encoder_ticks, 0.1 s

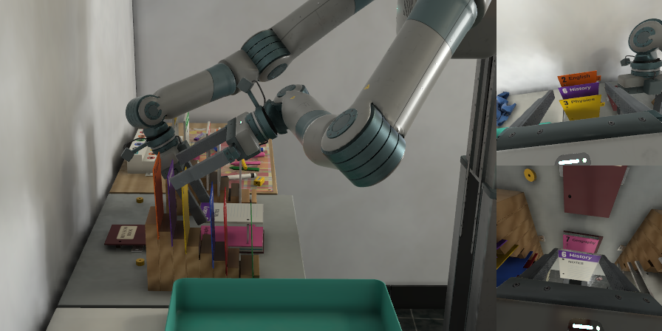R joints 51 -3 -60 42 60 -101 41, 562 6 86, -48 2 -88, -4 -100 0, 104. L joints 41 45 -82 127 -14 -81 87, 594 190 250, 87 -1 -50, -1 -100 0, 128. Torso joints 902. Base. Camera 477 1567 760, -1 -94 -34, -100 1 1
2629,2012,1371,2522,2732,903,2512,104,2514,2557,1111,3495,1889,1130,3034,128,902,0,0,2048

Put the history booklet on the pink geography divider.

2630,2006,1370,2506,2730,910,2503,96,2517,2555,1112,3482,1892,1140,3035,128,902,0,0,2048
